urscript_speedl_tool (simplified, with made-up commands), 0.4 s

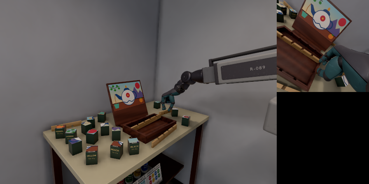R 185 298 886, -3 100 -5, -73 1 69, 19, tips 15 31 122, 24 64 123, 6 64 123, -8 31 75, -18 31 67. Base. Camera 390, 1 22 98, 100 -4 0

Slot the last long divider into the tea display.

speedl(in_tool([-0.003, -0.002, -0.001, 0.00, 0.00, 0.00]), a=5)
rq_move(204)
set_thumb([0.000, 0.000, 0.000])
set_index([0.000, 0.000, 0.000])
set_middle([0.000, 0.000, 0.000])
set_ring([0.000, 0.001, 0.004])
set_little([-0.001, 0.003, 0.005])
set_base([-0.001, 0.004, 0.000])
